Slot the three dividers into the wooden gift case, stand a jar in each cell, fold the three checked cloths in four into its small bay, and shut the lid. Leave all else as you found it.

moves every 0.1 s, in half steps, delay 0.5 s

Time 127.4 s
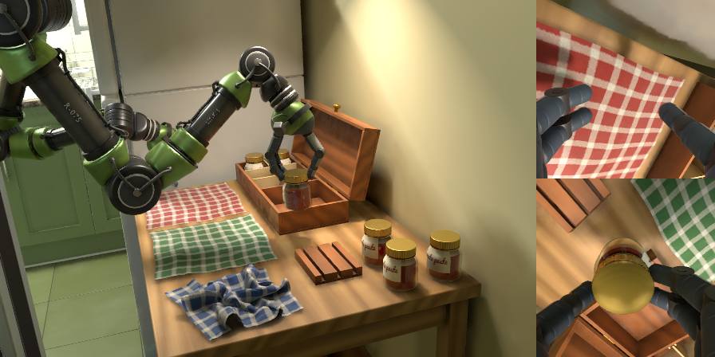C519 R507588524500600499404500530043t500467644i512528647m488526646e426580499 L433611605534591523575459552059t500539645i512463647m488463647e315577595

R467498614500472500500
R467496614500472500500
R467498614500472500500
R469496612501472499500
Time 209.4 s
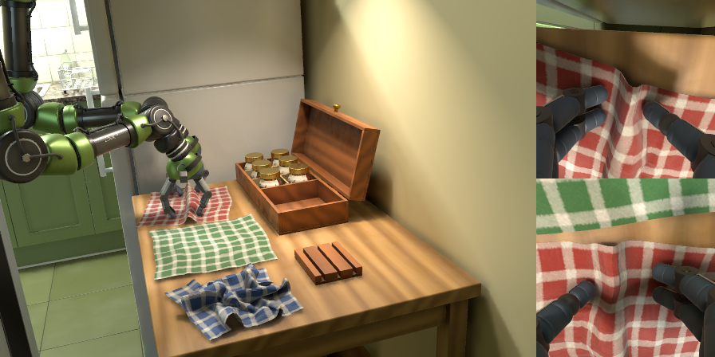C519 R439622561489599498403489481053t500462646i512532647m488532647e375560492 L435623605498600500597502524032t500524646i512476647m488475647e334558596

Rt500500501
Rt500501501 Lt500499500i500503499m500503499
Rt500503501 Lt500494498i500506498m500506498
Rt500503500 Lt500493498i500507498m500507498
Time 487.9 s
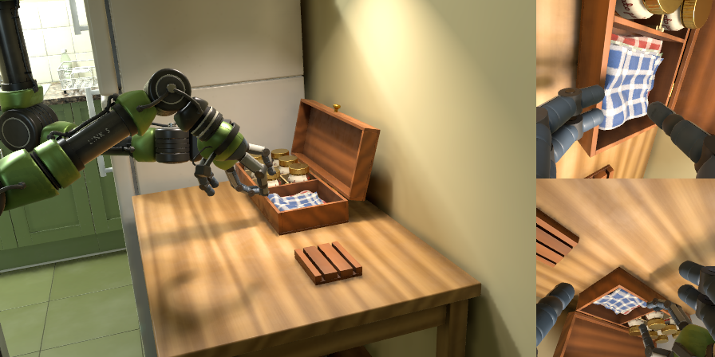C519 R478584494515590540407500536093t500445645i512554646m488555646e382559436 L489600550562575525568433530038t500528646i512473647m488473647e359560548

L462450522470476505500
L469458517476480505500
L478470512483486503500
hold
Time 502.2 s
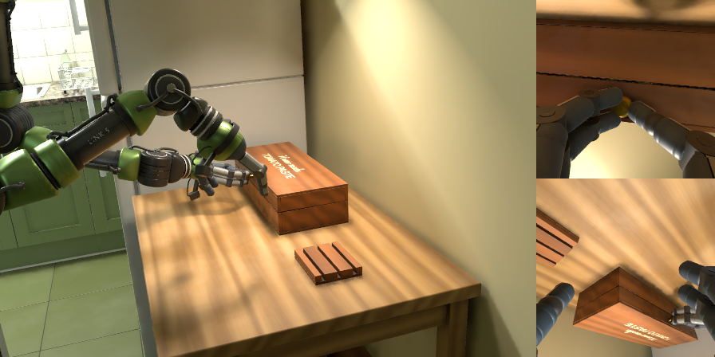C519 R478584494515590540407500536093t500445645i512554646m488555646e383559436 L476607577594530514485500599005t500510644i512489645m488489645e346558547

hold
hold
hold
L503504500t500489495i500507497m500509497
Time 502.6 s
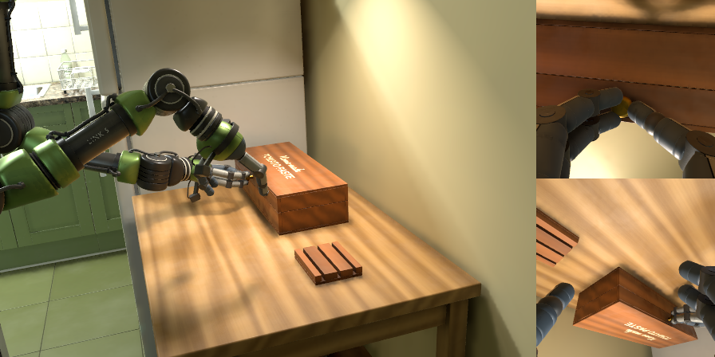C519 R478584494515590540407500536093t500445645i512554646m488555646e383559436 L476607577595527514485500599005t500511644i512489645m488489645e347559547

L500500500t500497498i500502499m500503499
Lt500508501i500493501m500493501
Lt500511502i500490501m500490501
Lt500512502i500489501m500489501
Lt500507501i500493501
Lt500502500i500498500m500498500
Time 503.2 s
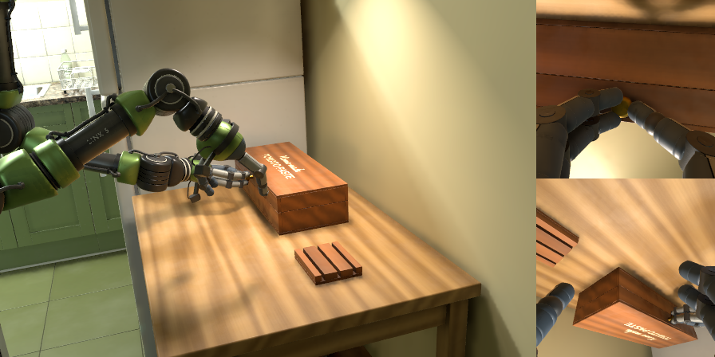C519 R478584494515590540407500536093t500445645i512554646m488555646e382559436 L476607577595526514485500599005t500511644i512489645m488489645e347559547

Lt500503500i500497500m500497500
L494498497m500498500
L489496497t500505500i500495500m500496500
L482494496t500504500m500496500
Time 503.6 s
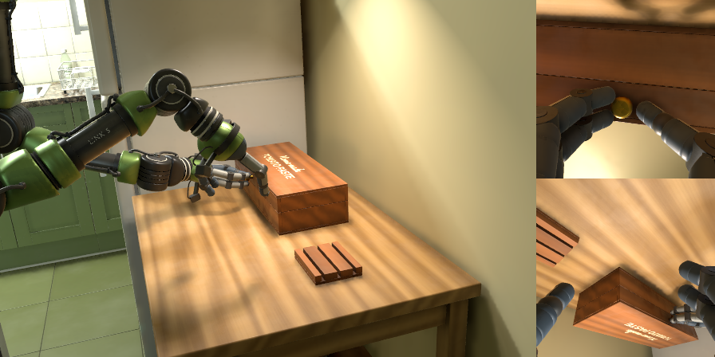C519 R479585494515590540407500536093t500445645i512554646m488555646e383559436 L476607577595527514485500599022t500520645i512481646m488481646e346559547

L473492496t500504500i500496500m500496500
L469490495t500505500i500495500m500495500
L465488493m500496500
L463480492499500504500t500505500i500494500m500494500
L459472491499500510500t500504500m500496500
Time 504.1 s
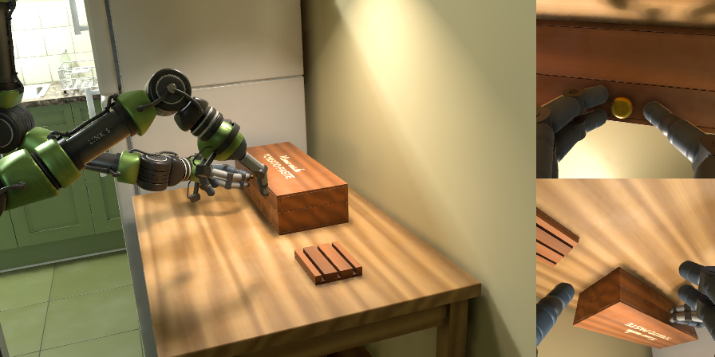C519 R479585494515590540407500536093t500445645i512554646m488555646e383559436 L476607576595527514485500599033t500525645i512476646m488476646e346558547

L457462489497500514500t500506500i500494500m500494500
L455458486499500518500t500504500i500496500m500496500
L453454485497500520500t500506500i500494500m500494500
L453452485497500523500t500504500i500496500m500496500
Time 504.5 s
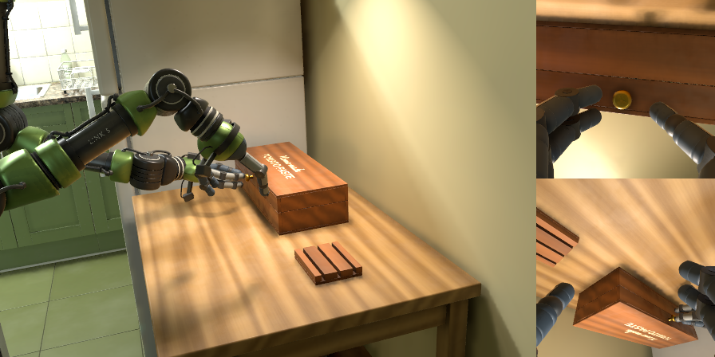C519 R479585494515590540407500536093t500445645i512554646m488555646e383559436 L472606576595527514485500599043t500531645i512470646m488470647e342558547

L453452485496500521500t500506500i500494500m500493500
L453452485496500521500t500504500i500496500m500496500
L456454485496502521500t500505500i500495500m500495500
L459456485496502521500
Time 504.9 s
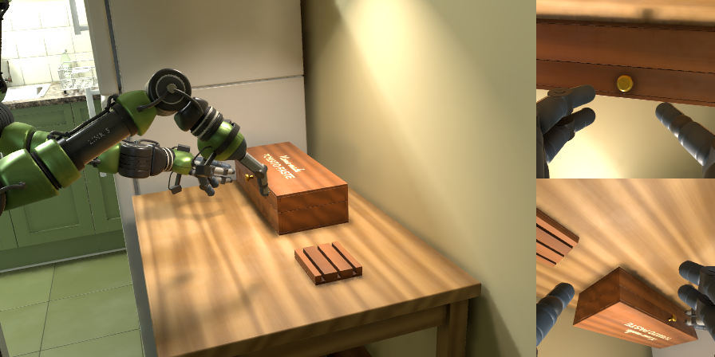C519 R479585494515590540407500536093t500445645i512554646m488555646e383559436 L465601574593534514485500599055t500537645i512465646m488465646e334555547

L466466489497502517500
L476474490499500513500
L486486495
hold
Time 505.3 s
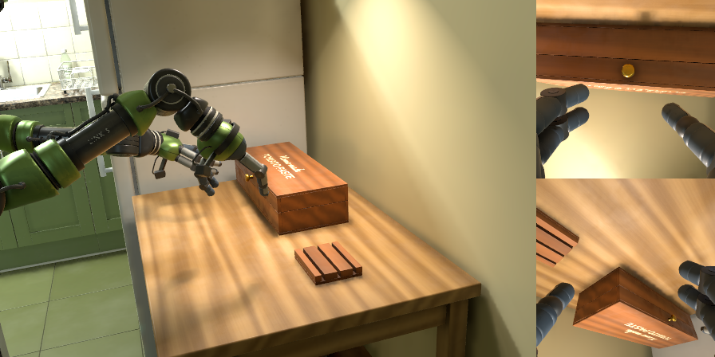C519 R478585494515590540407500536093t500445645i512554646m488555646e383559436 L457594572588546513485500599066t500542645i512459646m488459647e326553548

hold
hold
hold
hold
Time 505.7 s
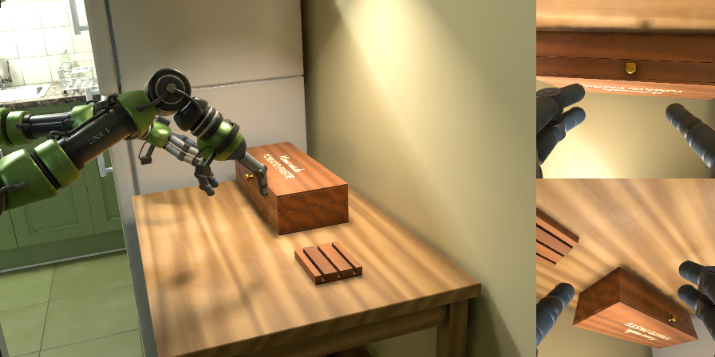C519 R478584494515590540407500536093t500445645i512554646m488555646e383559436 L451588570583555512486500599072t500545645i512456646m488456647e322551549

hold
L500500500
hold
hold
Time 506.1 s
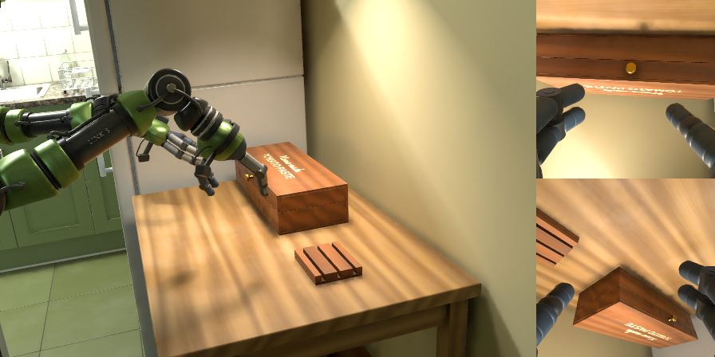C519 R478585494515590540407500536093t500445645i512554646m488555646e383559436 L451587570582556512486500599072t500545645i512456646m488456647e321551550

hold
hold
hold
hold
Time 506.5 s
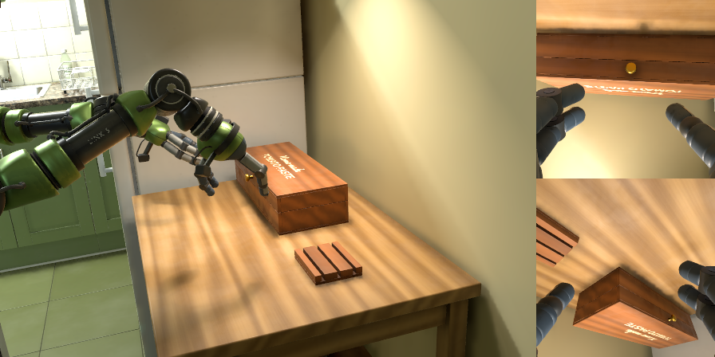C519 R478584494515590540407500536093t500445645i512554646m488555646e383559436 L451587570582556512486500599072t500545645i512456646m488456647e321551550

hold
hold
hold
hold
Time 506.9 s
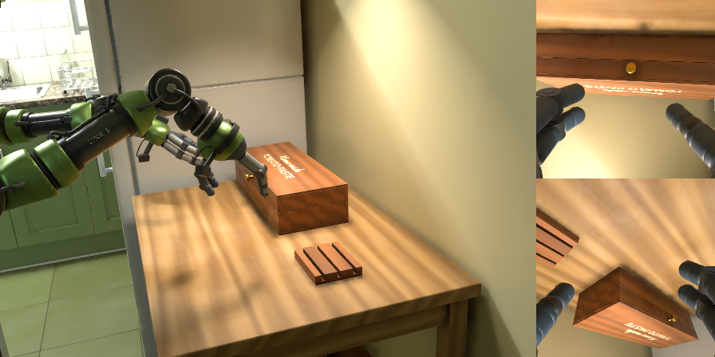C519 R478584494515590540407500536093t500445645i512554646m488555646e383559436 L451587570582556512486500599072t500545645i512456646m488456647e321551550

done
